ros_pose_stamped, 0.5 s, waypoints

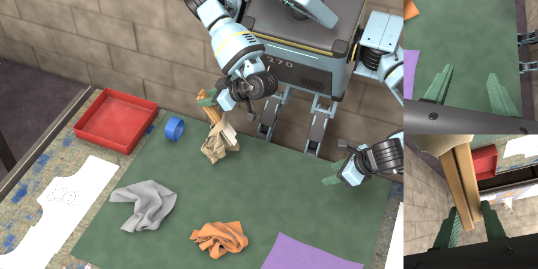R 480 -159 1121, -1 -81 -58, 100 -1 -1, 31. L 524 249 1034, -9 -58 -81, -99 14 1, 50. Base. Camera 1405 322 2158, -58 -31 -75, -44 90 -3
right_pose: {position: {x: 0.4800, y: -0.1591, z: 1.1214}, orientation: {x: 0.632, y: 0.625, z: -0.328, w: 0.320}}
right_gripper: {position: 0.0313}
left_pose: {position: {x: 0.5244, y: 0.2487, z: 1.0337}, orientation: {x: 0.623, y: -0.719, z: 0.198, w: 0.237}}
left_gripper: {position: 0.0502}
base: {forward: 0.0000, left: 0.0000, turn_left: 0.000}

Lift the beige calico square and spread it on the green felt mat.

right_pose: {position: {x: 0.4807, y: -0.1593, z: 1.1208}, orientation: {x: 0.632, y: 0.626, z: -0.328, w: 0.320}}
right_gripper: {position: 0.0001}
left_pose: {position: {x: 0.5246, y: 0.2486, z: 1.0337}, orientation: {x: 0.625, y: -0.717, z: 0.197, w: 0.236}}
base: {forward: -0.0001, left: -0.0001, turn_left: 0.000}
